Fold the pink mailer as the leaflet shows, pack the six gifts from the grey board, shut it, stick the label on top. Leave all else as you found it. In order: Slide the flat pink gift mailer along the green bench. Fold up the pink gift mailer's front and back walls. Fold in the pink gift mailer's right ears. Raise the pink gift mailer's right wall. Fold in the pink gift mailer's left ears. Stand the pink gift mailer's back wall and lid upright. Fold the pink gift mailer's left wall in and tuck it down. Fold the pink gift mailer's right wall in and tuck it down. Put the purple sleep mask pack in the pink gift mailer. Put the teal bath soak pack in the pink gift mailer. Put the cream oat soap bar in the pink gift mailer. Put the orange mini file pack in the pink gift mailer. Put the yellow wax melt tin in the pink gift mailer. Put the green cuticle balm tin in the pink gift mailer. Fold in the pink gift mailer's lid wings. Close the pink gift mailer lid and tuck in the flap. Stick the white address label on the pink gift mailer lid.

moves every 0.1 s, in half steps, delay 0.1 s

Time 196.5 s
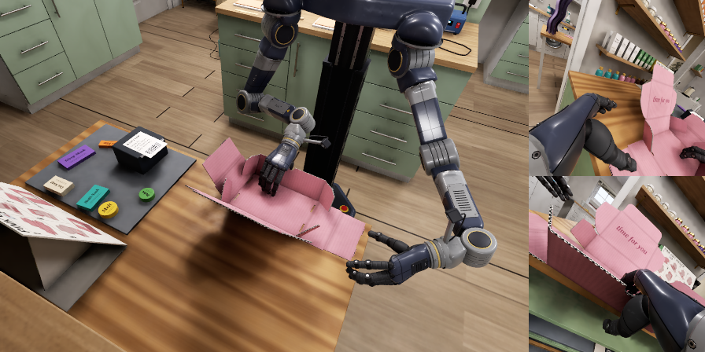C547 R518688412478589459458454422058t515511625i521583625m504584625r488584622l473586610e494677514 L564665343424540552559509580096t515512623i521396625m504394625r487393621l472399604e630651413

L438516528505496502500e488528520
L435500536519504497500e491512505
L434490537530508497500e483500494
L433486535537512498500e476488486
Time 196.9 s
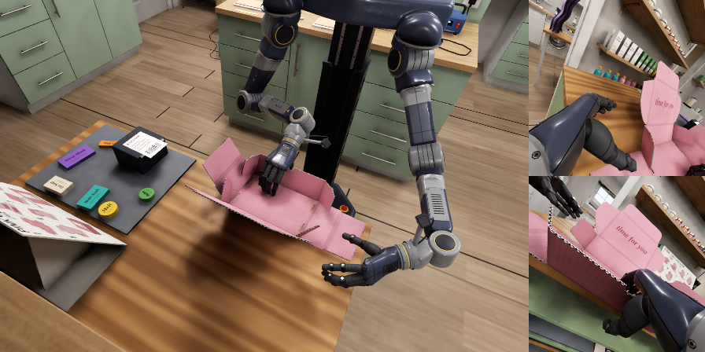C547 R518688412478589459458453422058t515511625i521583625m504584625r488584622l473586610e494678514 L551669347421533551556506583096t515512623i521396625m504394625r487393621l473399604e626657416

L435486536537512498500
L436490538529512498500
L441494535517512497500
L455496525508510498500
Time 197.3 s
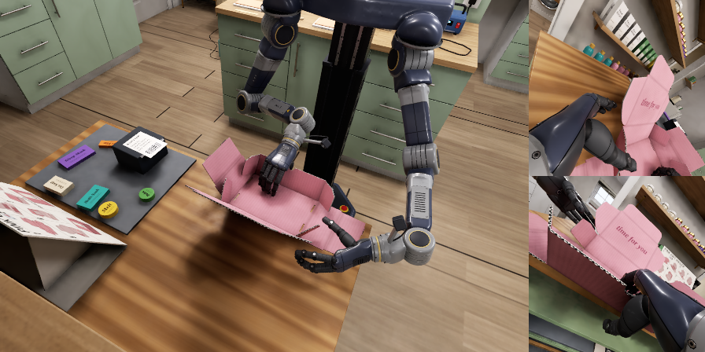C547 R518688412478589459458454422058t515511625i521583625m504584625r488584622l473586610e494678514 L536666355426519565563484576096t515512623i521396625m504394625r487393621l473399604e620655414

L470498516502506499500
hold
hold
L498500501500500500500
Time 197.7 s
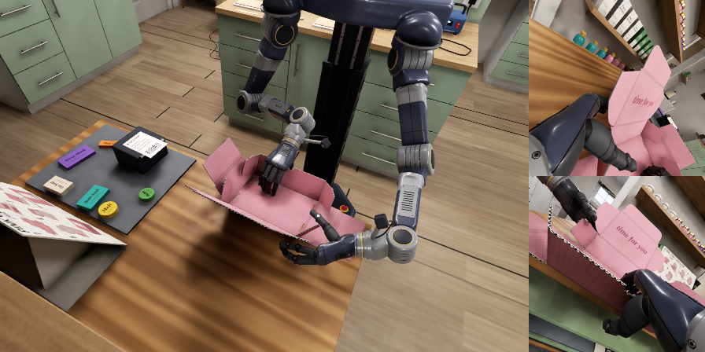C547 R518688412478589459458454422058t515511625i521583625m504584625r488584622l473586610e494678514 L530666359430517569567481572096t515512623i521396625m504394625r487393621l472399604e616654413

hold
hold
hold
R499520503516502491500e515504494 L502500508501500502500t500491502i500505501m500505500r500506500l500504502
